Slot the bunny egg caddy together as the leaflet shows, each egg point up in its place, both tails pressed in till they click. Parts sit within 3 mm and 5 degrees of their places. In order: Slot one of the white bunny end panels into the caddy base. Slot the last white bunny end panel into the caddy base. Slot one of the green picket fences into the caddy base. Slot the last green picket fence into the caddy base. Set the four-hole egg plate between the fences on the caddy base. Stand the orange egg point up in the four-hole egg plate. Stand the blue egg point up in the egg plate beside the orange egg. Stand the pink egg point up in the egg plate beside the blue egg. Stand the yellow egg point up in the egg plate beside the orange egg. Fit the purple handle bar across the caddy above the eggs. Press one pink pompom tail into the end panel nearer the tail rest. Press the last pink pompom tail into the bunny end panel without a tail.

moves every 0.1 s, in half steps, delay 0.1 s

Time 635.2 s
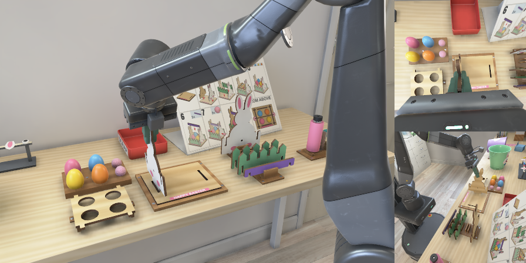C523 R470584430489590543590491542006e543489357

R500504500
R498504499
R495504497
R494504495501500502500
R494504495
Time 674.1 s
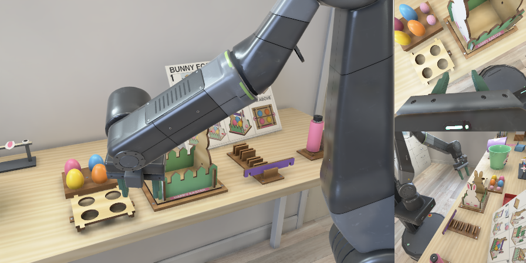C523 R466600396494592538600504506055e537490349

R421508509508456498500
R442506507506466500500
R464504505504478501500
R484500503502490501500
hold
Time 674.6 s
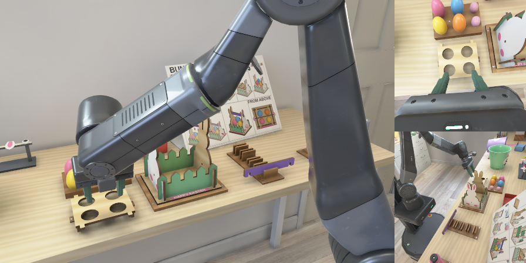C523 R447603398482590540591500541055e527494351

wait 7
R502498501
hold
hold
hold
R501524504
R500550508
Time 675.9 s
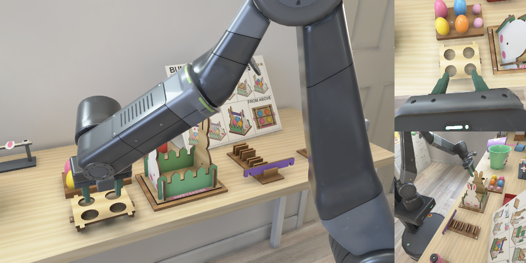C523 R447602398481590540591500542055e526494351

R498560513
R495554516
R496542514500498500500
R497528511
R498514507
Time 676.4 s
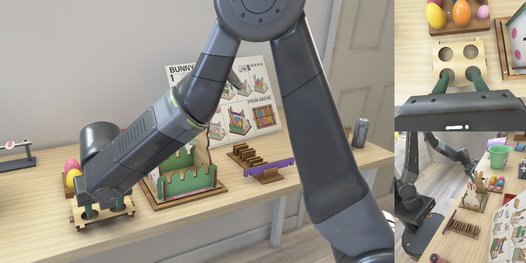C523 R445616402482590540591500542055e517499354

hold
hold
R502498499500500500474
hold
R502498499
hold
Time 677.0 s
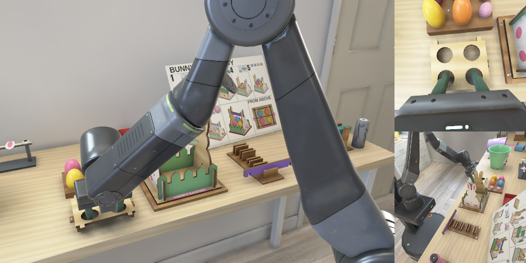C523 R445618403481590540591500542053e515500355

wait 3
R502500499500500500494
hold
hold
R504470499
R510440497
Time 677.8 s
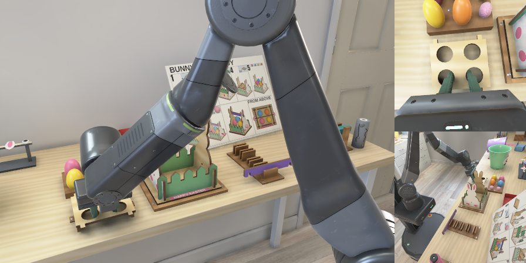C523 R445618402482590540591500542032e515500355

R533426484501500498500
R559430467503500495500
R578440460504500493500
R586454461504500493500
R592464474503502491500
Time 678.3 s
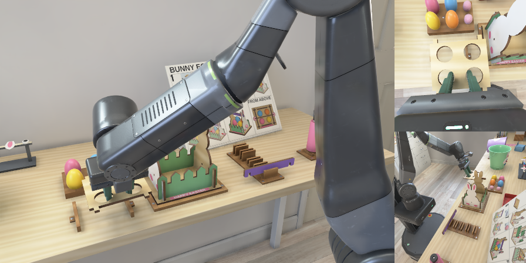C523 R458600396485590542590495543032e533492349

R595470490503502491500
R593478511503500491500
R590484527503500489500
R584488537505500488500
R580492542505500490500
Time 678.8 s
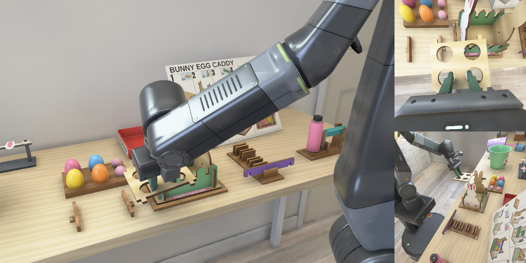C523 R483594397493589544590486542032e554486346

R577494546504500493500
R572494543504502493500
R556494533504502493500
R538496522503500495500
R520498511
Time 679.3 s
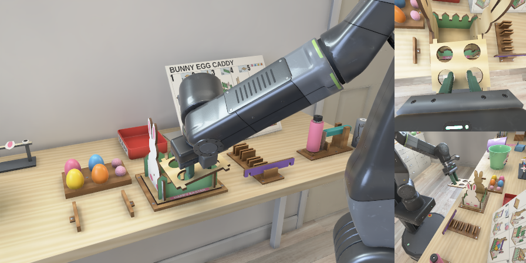C523 R501592407499588547589479541032e565485346

hold
hold
hold
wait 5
R501500502
hold
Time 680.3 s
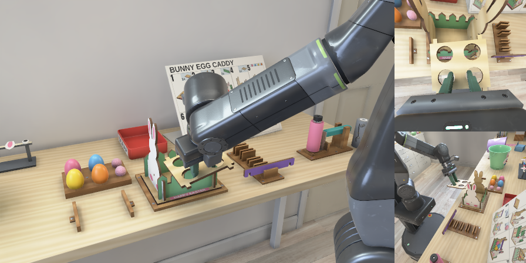C523 R503592408499588548588478541032e566485345

R500500500
hold
R500500500
R499500502
R491502519498502499500
R484506536494502495500
R478508544493502496500
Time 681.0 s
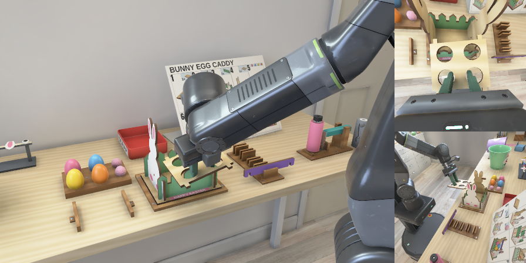C523 R502593410500588547588478541032e564485346

R478506544493502498500
R479506546490502501500
R478508544487502506500
R478510544485502511500
R480510544481502514500
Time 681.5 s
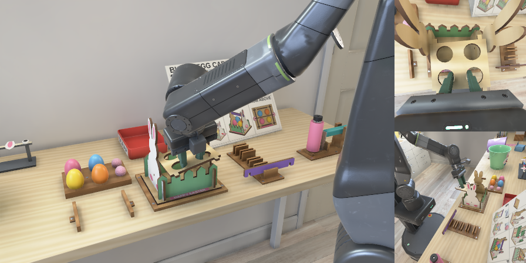C523 R495595422501592538589482541032e552487353

R481510541479502515500
R483512534483500514500
R488520522490500509500
R495526510
R499524504501500502500
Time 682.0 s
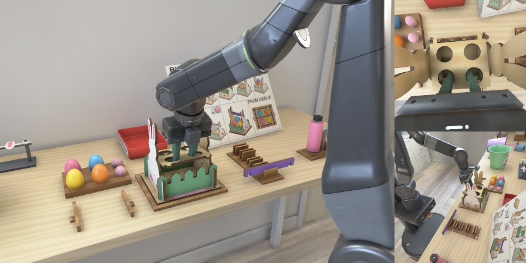C523 R490599432490597523591499542032e546489362

R499520504503500503500
R501518504510500505500
R501518502514500506500
R500516500516500505500
R500516500512500507500
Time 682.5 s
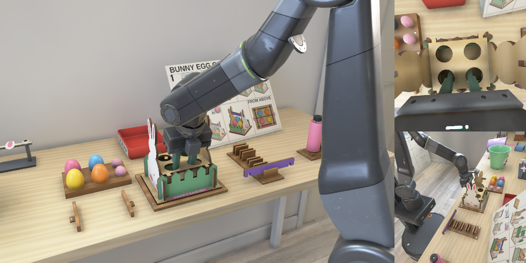C523 R490605433487595529591499542032e543490363

R502516499508500506500
R501516498505500503500
R501510498502500501500
hold
hold
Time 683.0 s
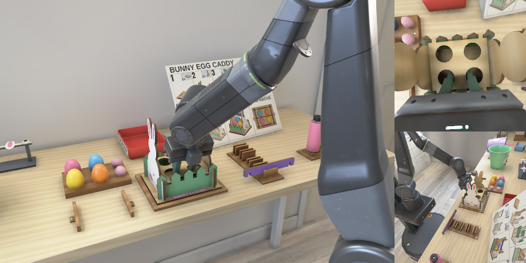C523 R490609433484592536591500542032e542490363

R500500500
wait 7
R500500500500500500521
hold
hold
hold
hold
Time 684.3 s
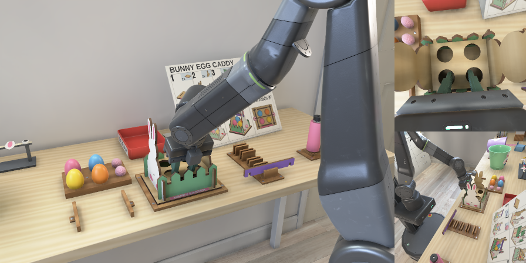C523 R490609433484592536591500542048e542490363

R502498499
hold
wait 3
R507476489
R509450476
R499432463501506502500
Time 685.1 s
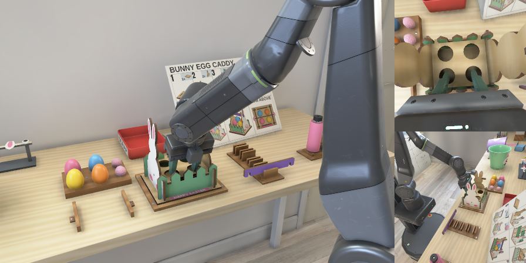C523 R490606432484592536591500542053e544490362

R482432453502512499504
R454452447502520499500
R429474444502526499500
R415488447502530499500
R413490454501534502500
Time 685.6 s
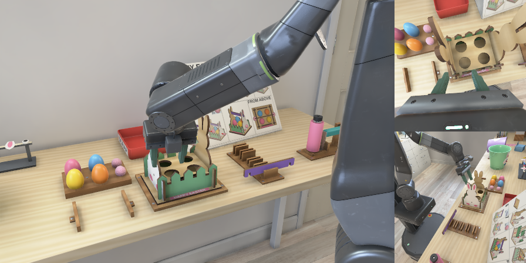C523 R479593418491591540597499526057e549488353

R409496469501536502500
R407502489502536501500
R405512512502536499500
R412518533501534502500
R417524550502532501500
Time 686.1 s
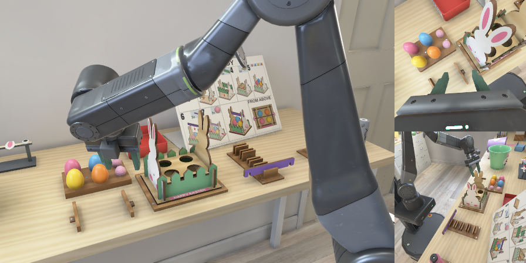C523 R453594415505591542600499492057e526495356

R424524559502530501500
R432524557502528501500
R441520552502526501500
R455516539502518501500
R472510525501512502500
